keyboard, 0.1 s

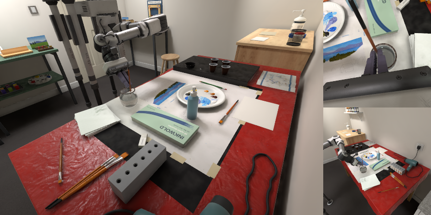R -169 309 656, 51 73 -45, -65 -1 -76, 5. Base. Camera 417, -2 56 83, 100 4 0

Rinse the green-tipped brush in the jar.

> a8 w1 x5
